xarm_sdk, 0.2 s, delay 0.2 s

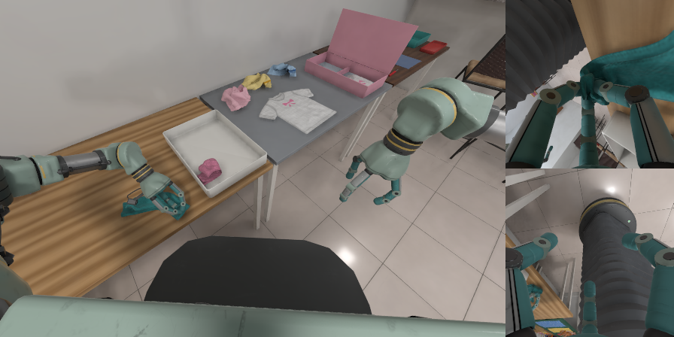R 377 -258 1000, -10 14 -98, -99 -6 10, 89, tips 0 -53 147, 46 26 146, -46 26 147. L 380 270 828, -36 -58 -73, 38 62 -68, 3, tips 0 12 145, 6 -5 146, -5 -6 145. Base. Head 3 52. Camera 101 4 1425, 62 3 -79, 5 -100 0
right.set_servo_cartesian([376.9, -258.2, 999.9, 174.3, 8.4, -87.6])
right.set_gripper_position(535)
right.move_thumb(0.0, -52.8, 146.8)
right.move_index(45.6, 26.4, 146.4)
right.move_middle(-45.7, 26.3, 146.8)
left.set_servo_cartesian([380.3, 269.8, 828.2, -136.9, -0.1, 148.2])
left.set_gripper_position(15)
left.move_thumb(0.0, 11.9, 145.4)
left.move_index(5.7, -5.5, 146.1)
left.move_middle(-5.3, -5.9, 145.5)
base.move(0.0, 0.0, 0.0)
head.move(2.8, 51.6)

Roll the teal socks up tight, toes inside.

right.set_servo_cartesian([376.9, -258.4, 999.8, 174.3, 8.4, -87.7])
right.set_gripper_position(538)
right.move_thumb(0.0, -53.1, 146.8)
right.move_index(45.6, 26.9, 146.2)
right.move_middle(-45.8, 26.9, 146.7)
left.set_servo_cartesian([388.8, 282.1, 826.6, -131.3, 0.0, 148.2])
left.set_gripper_position(0)
left.move_thumb(0.0, 1.6, 140.2)
left.move_index(-7.7, 4.7, 136.7)
left.move_middle(7.0, 3.9, 136.6)
base.move(0.1, 0.0, 0.0)
